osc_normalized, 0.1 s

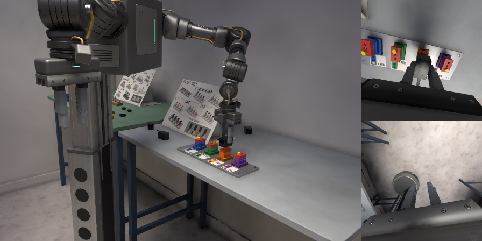R 202 -596 342, 0 1 -100, -44 -90 0, 28. L 435 119 98, 0 1 -100, 81 -59 0, 32. Base. Camera 557 -1112 503, -24 93 -26, 97 26 2

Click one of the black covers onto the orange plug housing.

[0.000, 0.000, 0.000, 0.000, 0.000, 0.000, 0.48, 0.001, 0.002, -0.010, 0.000, 0.000, -0.007, 0.60, 0.000, 0.000, 0.000]
